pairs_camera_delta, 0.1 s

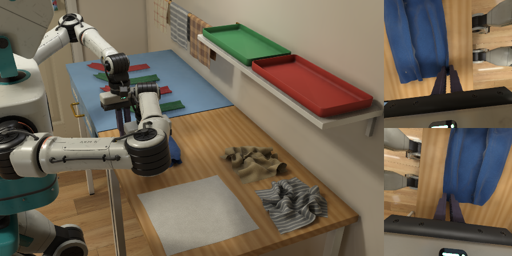R -130 120 1315, -4 82 57, 91 -21 37, 10. L -225 32 1467, 4 90 43, -90 22 -38, 10. Base. Camera 1554, 0 -87 -50

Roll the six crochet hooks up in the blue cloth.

R: position x=+3 y=+3 z=+3 rotation rx=-0.1 ry=+0.1 rz=-0.2 grip=-3 | L: position x=+2 y=+2 z=+2 rotation rx=+0.1 ry=+0.0 rz=+0.0 grip=-3 | base forward=+0 left=+0 turn_left=+0.0
